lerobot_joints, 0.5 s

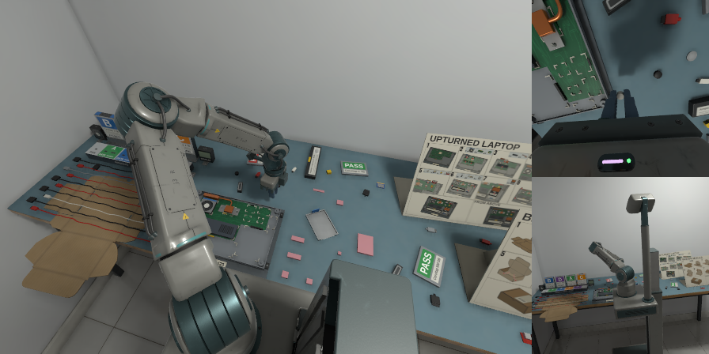R joints 44 59 -61 115 70 53 46, 64 -455 66, 0 -1 -100, -18 -98 1, 12. Torso joints 561. Base. Head -74 49. Camera -56 74 770, 18 -64 -75, -96 -27 0
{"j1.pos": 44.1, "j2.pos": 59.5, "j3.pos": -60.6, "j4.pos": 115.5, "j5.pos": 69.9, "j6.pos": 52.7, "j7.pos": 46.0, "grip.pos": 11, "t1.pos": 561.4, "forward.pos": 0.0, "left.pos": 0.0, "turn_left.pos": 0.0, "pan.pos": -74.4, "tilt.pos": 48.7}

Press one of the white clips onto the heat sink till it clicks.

{"j1.pos": 24.4, "j2.pos": 55.5, "j3.pos": -58.7, "j4.pos": 123.6, "j5.pos": 71.6, "j6.pos": 47.8, "j7.pos": 51.0, "grip.pos": 0, "t1.pos": 561.4, "forward.pos": 0.0, "left.pos": 0.0, "turn_left.pos": 0.0, "pan.pos": -74.4, "tilt.pos": 48.7}
